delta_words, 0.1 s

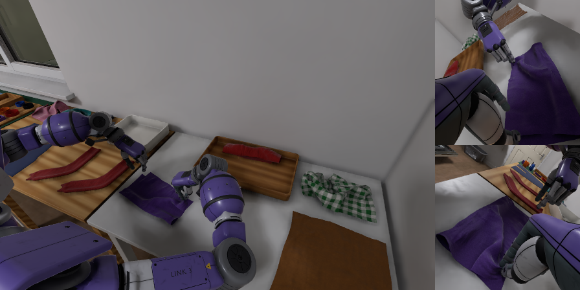R -149 663 547, -10 99 4, -92 -11 38, 0, tips 10 39 124, 18 47 124, 7 45 63, -10 43 55. L -335 612 655, 1 100 0, -96 1 28, 21, tips 15 -22 124, 16 -72 125, 6 -43 74, -10 -40 66. Base. Camera 1468, -2 61 79, 100 3 0

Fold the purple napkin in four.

R tipaway 0 open 1t507527488i505476486m500500500r500499501 L right 13 down 5 away 6 cw 8 close 1t500500500i500500500m500500500r500500501 B500500500
